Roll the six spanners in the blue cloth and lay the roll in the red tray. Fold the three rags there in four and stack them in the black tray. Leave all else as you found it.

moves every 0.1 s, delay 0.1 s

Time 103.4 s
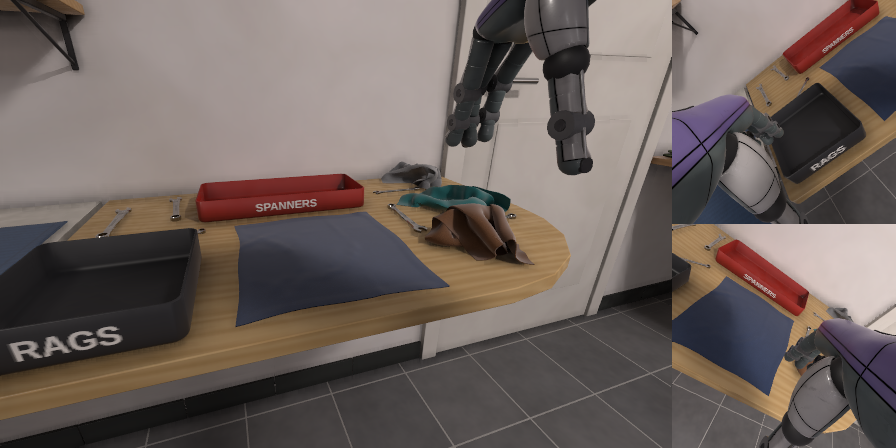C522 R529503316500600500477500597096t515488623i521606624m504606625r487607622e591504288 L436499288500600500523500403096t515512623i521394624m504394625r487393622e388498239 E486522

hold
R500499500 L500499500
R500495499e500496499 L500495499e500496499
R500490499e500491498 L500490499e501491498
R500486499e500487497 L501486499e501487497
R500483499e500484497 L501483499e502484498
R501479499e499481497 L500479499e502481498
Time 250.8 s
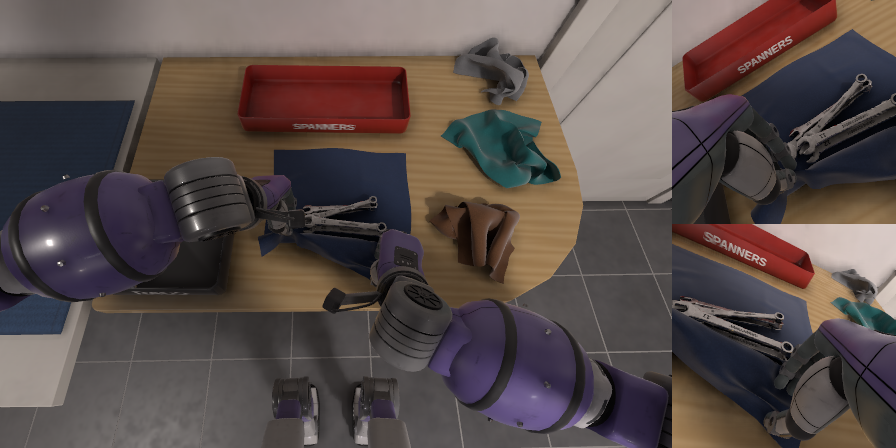C566 R516634297490599509531495595023t515526625i521563626m504565625r487565621e584590241 L477622309512597479493479402000t516456622i521443624m504446623r488448621e398573268 E500566

Rt500506500i500494500m500495500r500495500
Rt500506500i500494500m500495500r500495500
Rt500506500i500494500m500495500r500495500
Rt500506500i500494500m500495500r500495500
Rt499506500i500493500m500495500r500495500
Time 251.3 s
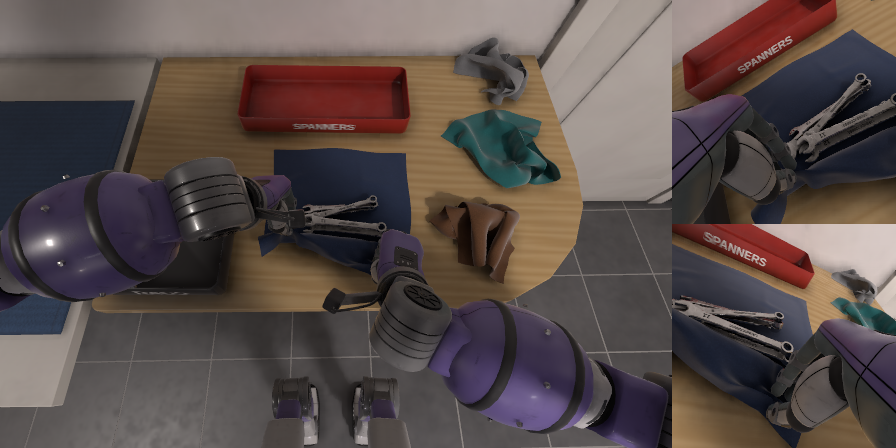C566 R516634297490599509531495595006t516534625i521554626m504557625r487557622e584590241 L477622309512597479493479402000t516456622i521443624m504446623r488448621e398573268 E500566

Rt499506500i500493499m500495500r500495500
Rt499507499i500494498m500495500r500495500
Rt500505500m500494500r500495500
R501504500t500503499i500498500m500494500r500495500
Rt500508498i500496499m500499499
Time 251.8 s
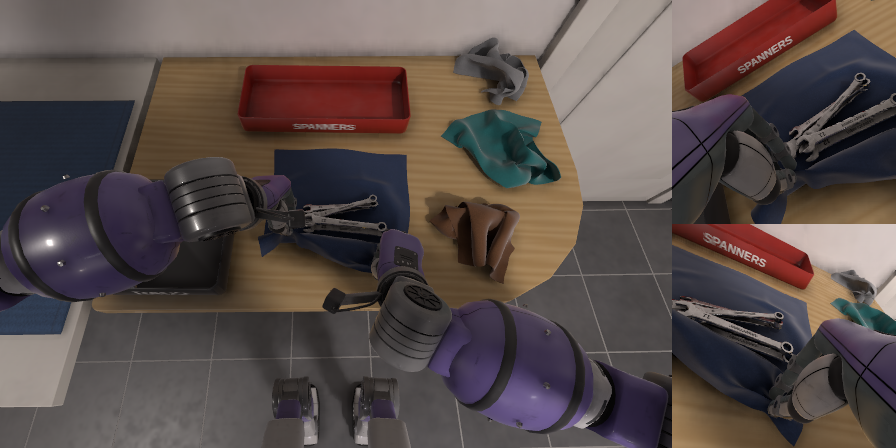C566 R516634297490599509531494595000t515537626i521551626m504549626r487549622e584590241 L477622309512597479493479402000t516456622i521443624m504446623r488448621e398573268 E500566

Rt501513496i499493497m501498498
R501503499t501517495i499491497m501498498
hold
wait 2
R500504500
hold
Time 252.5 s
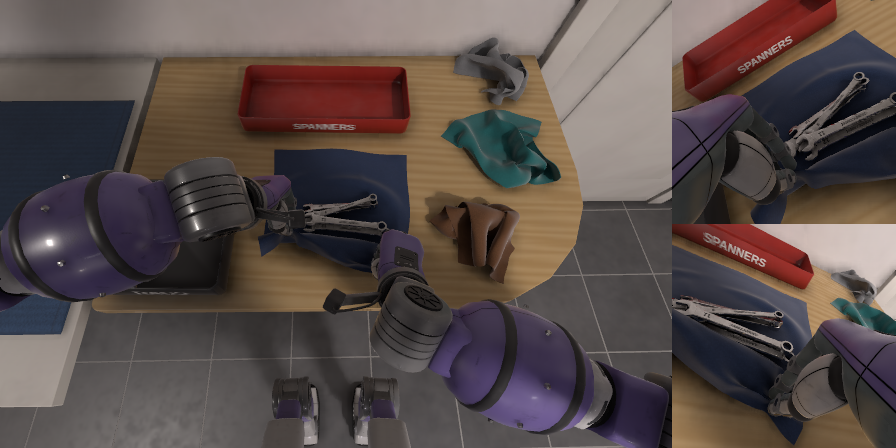C566 R516634297490599509531494595000t515539626i522551626m504550625r487548622e584590241 L477622309512597479493479402000t516456622i521443624m504446623r488448621e398573268 E500566

R501503500
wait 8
R501504500
hold
R501503500
hold
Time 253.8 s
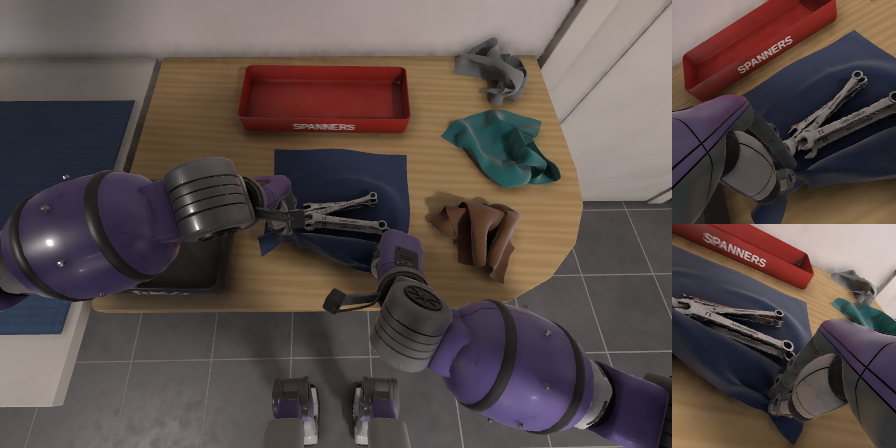C566 R516634297490599509531494595000t516539626i522551626m504550625r487548622e584590241 L477622309512597479493479402000t516456622i521443624m504446623r488448621e398573268 E500566

hold
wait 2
R501498501498498500500t501518493i498489496m500496498
R502495502496496500500t502525490i498485494m500494497
R503491505494493501500t502527488i498484493
R505487507493491501500
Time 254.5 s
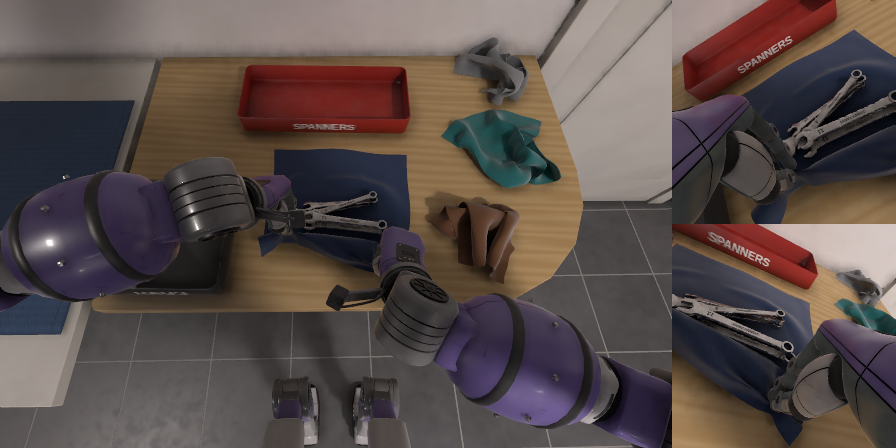C566 R517632297489599504526499597000t515544624i523547625m504550625r487548622e586589243 L477622309512597479493479402000t516456622i521443624m504446623r488448621e398573268 E500566

R507486509492491501500
R508487511492491501500t503522490
R508488512493492501500
R508490513493492501500
R507493514493492501500
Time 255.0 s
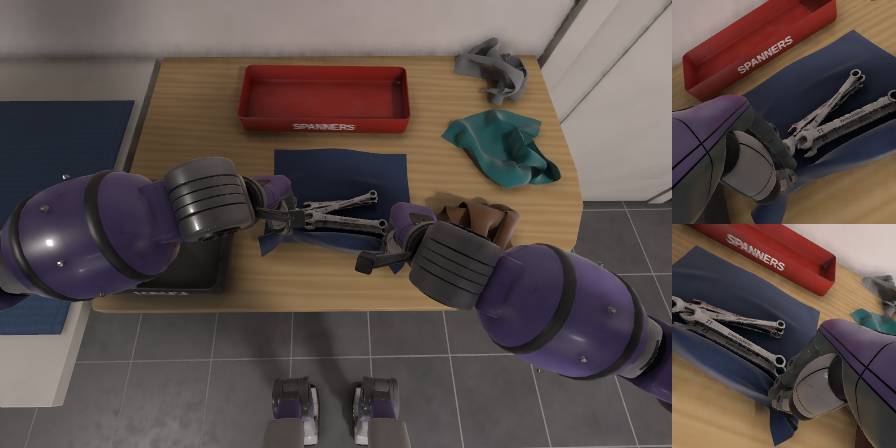C566 R520625302488599488510513599000t514544624i522550625m503550625r487548622e592583251 L477622309512597479493479402000t516456622i521443624m504446623r488448621e398573268 E500566

R506494516493493501500
R505495514495495500500
R505497510497496500500
R503499505498498500500
hold
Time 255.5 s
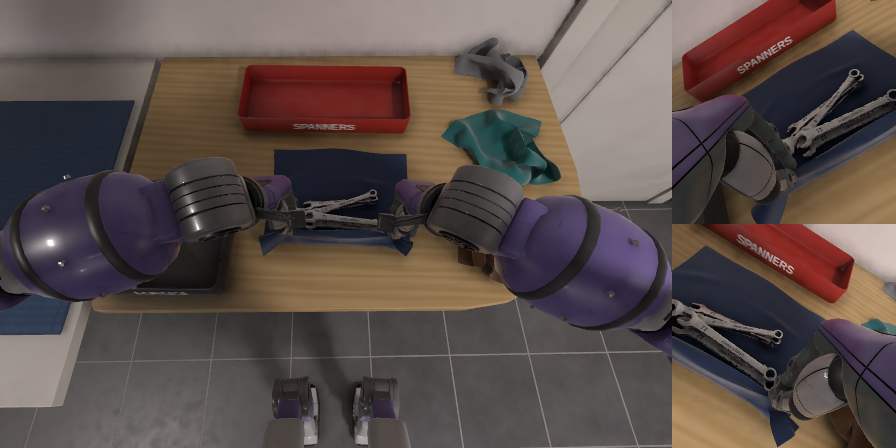C566 R523623308488597479501521598000t513546623i522549625m504549625r487548622e594579257 L477622309512597479493479402000t516456622i521443624m504446623r488448621e398573268 E500566

hold
Rm501494497
hold
Rt503505498i499497498m501499499r500503500
hold
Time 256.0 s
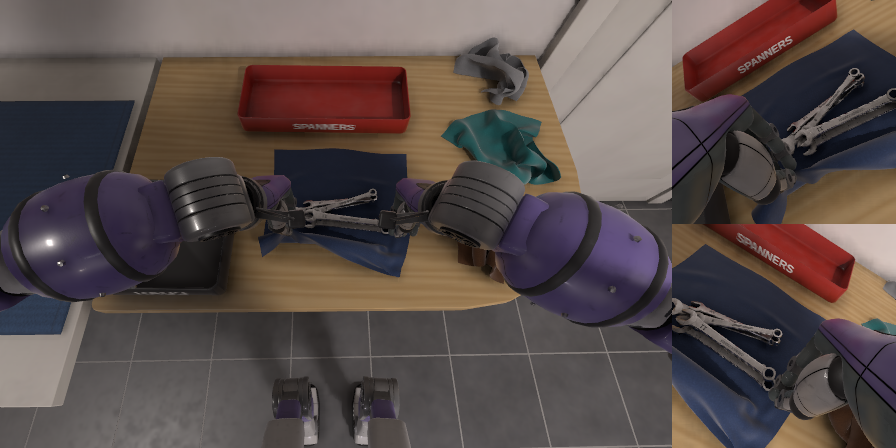C566 R523623308488597479501521598000t514545623i522551626m504550625r487549622e594579257 L477622309512597479493479402000t516456622i521443624m504446623r488448621e398573268 E500566

Rt503509497i499493497m500498499
Rt503514495i499489496m500496498
Rt502506498i499494498m500498499
Rt501499500i499498499m500501500
hold
Rt501500499i500498499
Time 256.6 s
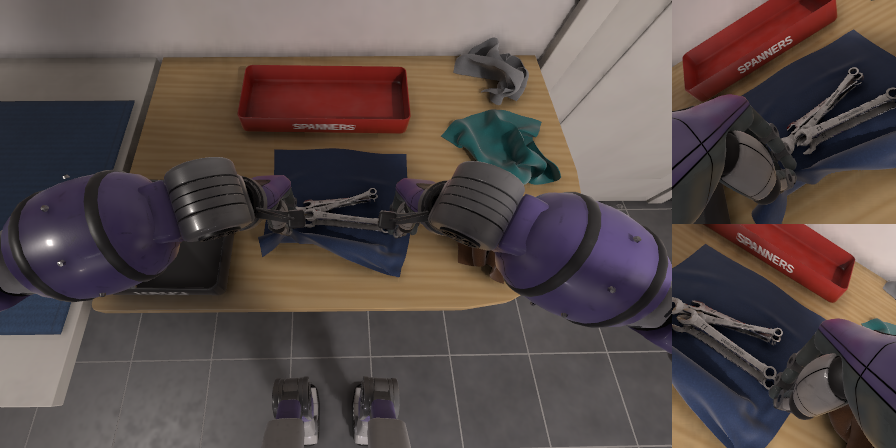C566 R523623308488597479501521598000t514545624i522552626m504550625r487550622e594579257 L477622309512597479493479402000t516456622i521443624m504446623r488448621e398573268 E500566

Rt501502499i500497499m500499500
Rt501501499i500498500
Rt500494501i501507502m500498499r501499499
Rt500479503i501525503m501490483r502491490
Rt497459503i499541501m502489464r504483470
Rt498459501i496541498m501497457r503490454
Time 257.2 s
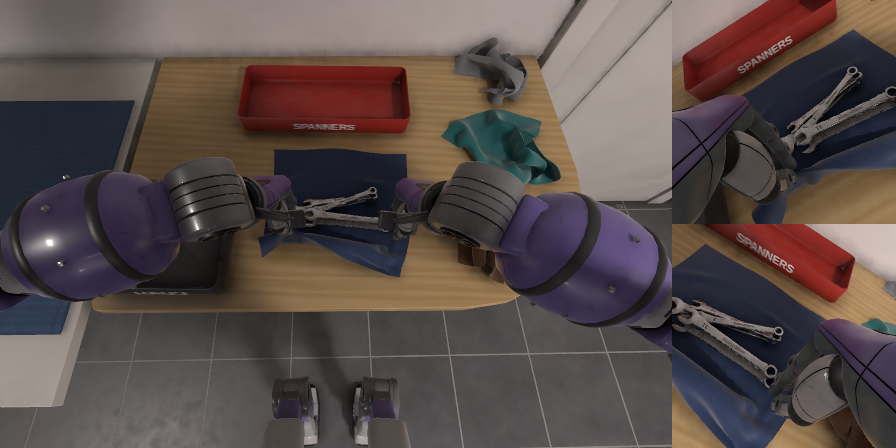C566 R523623308488597479501521598018t513523627i523574629m505539605r490539607e594579257 L477622309512597479493479402000t516456622i521443624m504446623r488448621e398573268 E500566

Rt501464496i494530495r500501460
Ri495517495
Rm500502496r499503493
Rt501497499m500501497r500501498
Rt501500500i499503499
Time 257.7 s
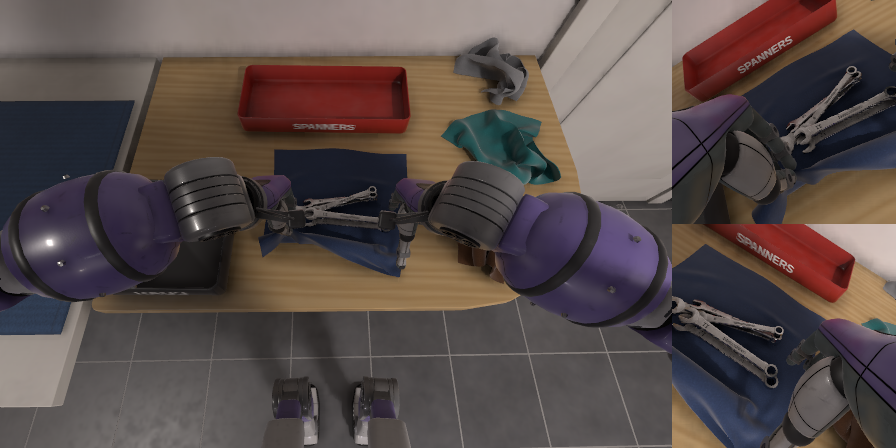C566 R523623308488597479501521598071t514487623i516603625m506543576r490540567e594579257 L477622309512597479493479402000t516456622i521443624m504446623r488448621e398573268 E500566

Rt501504502i499496501
R500500498502501499500t500509502i499490501
R499500496503502499500t500511501i499488501e500500498
R498501494504503498500t500512501i500489500
R498501493506505498500i500490500
